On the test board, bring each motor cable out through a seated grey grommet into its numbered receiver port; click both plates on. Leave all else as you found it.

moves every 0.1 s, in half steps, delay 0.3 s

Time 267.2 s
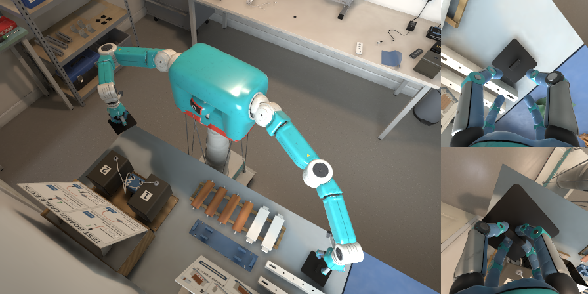C558 R378779462500600500563500423033t500479622i510500622m500525622r490500623e362735532 L611796295500600500561500579056t500535623i535500623m500465623r466500623e595733365

R500530500e498532501 L500532500e503542501
R500536500e498534501 L500534500e503544501
R500536500e498532501 L501536502e503544501
R501532502e498528501 L501534502e503542501
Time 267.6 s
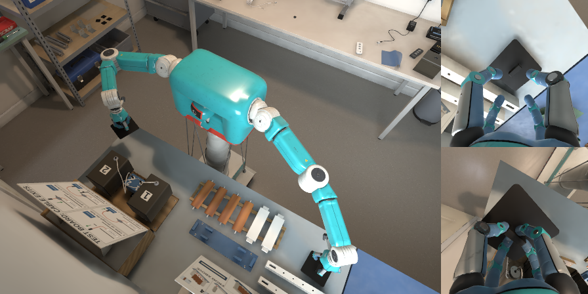C558 R378789462500600500563500423033t500479622i510500622m500525622r490500623e362742532 L611807295500600500561500579056t500535623i535500623m500465623r466500623e595744366

R501530502e498528501 L500530500e503540501
R501528502e498528501 L500528500e505542502
R501518502e498522501 L500518500e506538504
Re498508501 Le503522503
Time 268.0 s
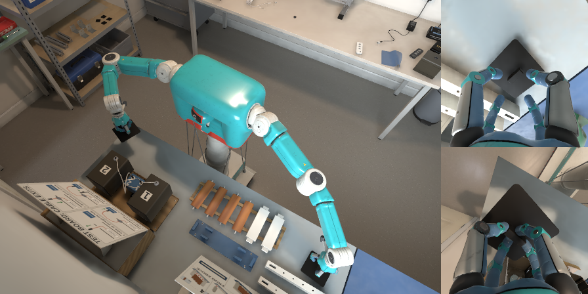C558 R378797462500600500563500423033t500479622i510500622m500525622r490500623e362749532 L611815295500600500561500579056t500535623i535500623m500465623r466500623e595754366

hold
hold
hold
Ri468500473r534500471
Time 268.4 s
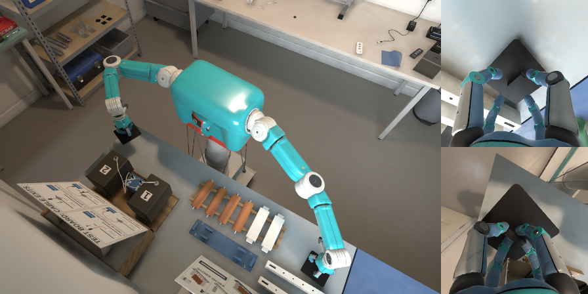C558 R378802462500600500563500423033t500479622i510500622m500525622r490500623e361753532 L611819295500600500561500579056t500535623i535500623m500465623r466500623e596761366

L502504499
L505516496500502500500
L505526491
L502528495
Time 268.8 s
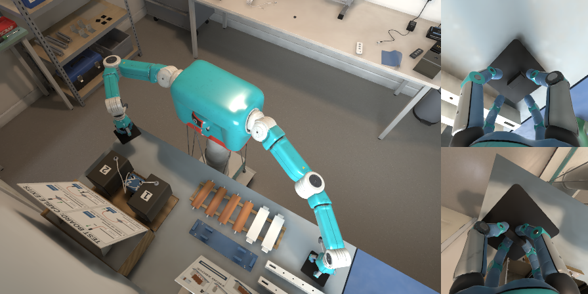C558 R378802462500600500563500423033t500479622i510500622m500525622r490500623e361753532 L611819295500600500561500579056t500535623i535500623m500465623r466500623e596761366

L501522497
L502518499
L500514500
L500508500
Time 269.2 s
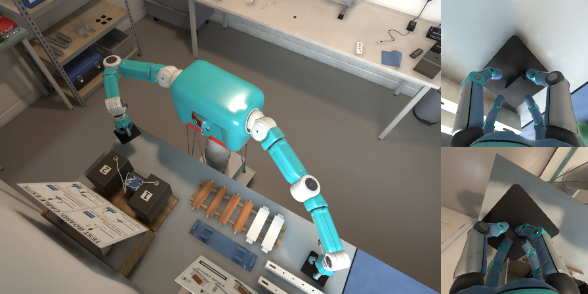C558 R378802462500600500563500423033t500479622i510500622m500525622r490500623e361753532 L611824294500600500561500579056t500535623i535500623m500465623r466500623e591762363

hold
R502498499
hold
Lt500494500i495500500m500505500r506500500
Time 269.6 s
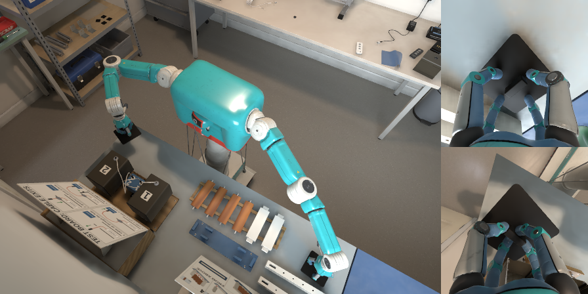C558 R378802462500600500563500423033t500479622i510500622m500525622r490500623e361753532 L611827294500600500562500579056t500535623i535500623m500466623r466500623e588763361

L501498502
Li495500500
L503498503500500500500t500494500i495500500m500505500r506500500
Lt500494500i495500500m500505500r506500500
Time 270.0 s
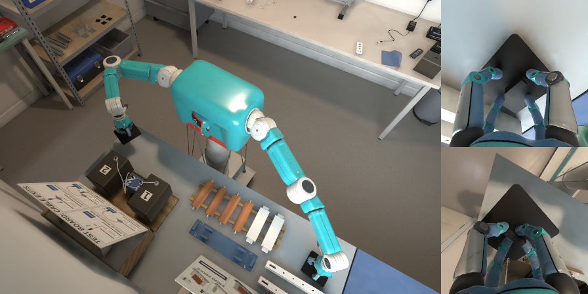C558 R378802462500600500563500423033t500479622i510500622m500525622r490500623e361753532 L611827293500600500562500579055t500534623i534500623m500466623r466500623e587763361

Lt500494500i495500500m500505500r506500500
Lt500500499i495500500m500505500r506500500
Li495500500m500505500r506500500
Li495500500m500501500r506500500
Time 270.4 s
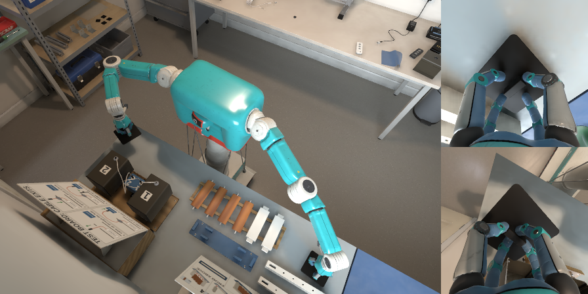C558 R378802462500600500563500423033t500479622i510500622m500525622r490500623e361753532 L612827294500600500562500579042t500527624i528500623m500471623r473500623e588763362

Li495500500m500499500r506500500
Li495500500r506500500
Ri468501474m499463475 Li495500500r506500500
Lt500501501i495500500r506500500
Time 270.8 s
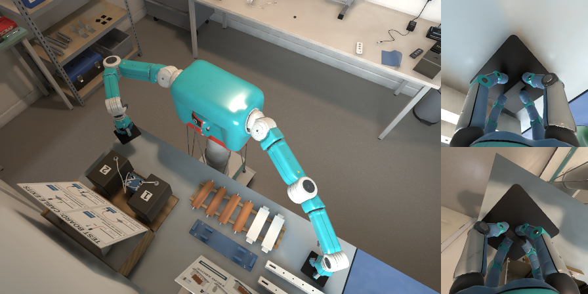C558 R378802462500600500563500423033t500479622i510500622m500525622r490500623e361753532 L612827294500600500562500579039t500527623i523500623m500475623r480500624e588763362

L498498501t500501500i495500500r506500499
Li495500500r507500499
Li495500500r506500500
Li494500500r501500500
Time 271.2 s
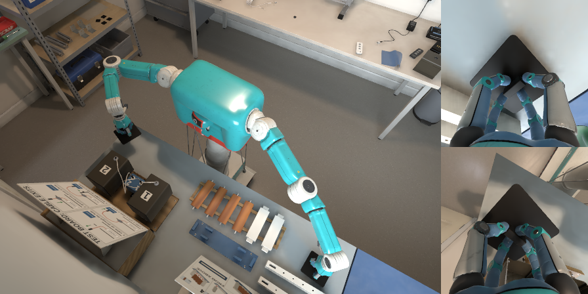C558 R378802462500600500563500423033t500479622i511500623m500525622r490500623e361753532 L612827294500600500562500579040t500527623i517500623m500473623r486500624e588763362

Lt500493498i489500494m500511496r511500494
Lt500483493i476500483m500525488r525500482
Lt500476487i467500472m500534479r534500471
Lt500482492i473500481m500525487r528500479
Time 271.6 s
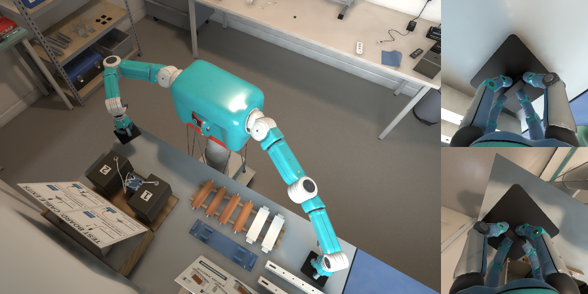C558 R378802462500600500563500423033t500479622i511500623m500525622r490500623e361753532 L611827294500600500562500579041t500528623i514500624m500473623r490500625e589763362

Li474500482r527500480
hold
hold
hold
